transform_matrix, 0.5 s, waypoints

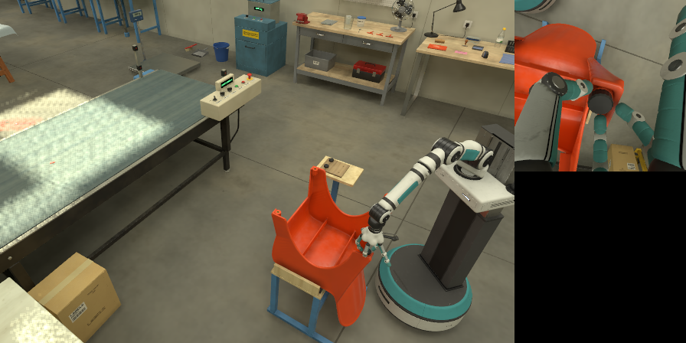R 710 202 490, 0 0 -100, 100 7 0, 42, tips 0 -29 146, 111 -36 131, 17 23 146, -17 23 147, -112 -37 129. Base. Camera 1503 1125 1840, -20 -76 -62, -97 25 0
matrix: -0.069 0.998 -0.001 0.710 0.998 0.069 -0.003 0.202 -0.003 -0.001 -1.000 0.490; gripper: 0.042; thumb: 0.000 -0.029 0.146; index: 0.111 -0.036 0.131; middle: 0.017 0.023 0.146; ring: -0.017 0.023 0.147; little: -0.112 -0.037 0.129
base: 0.000 0.000 0.000

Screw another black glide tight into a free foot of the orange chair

matrix: -0.895 0.446 0.001 0.710 0.446 0.895 -0.001 0.202 -0.001 -0.001 -1.000 0.490; thumb: 0.000 -0.030 0.147; index: 0.114 -0.037 0.128; little: -0.113 -0.037 0.129
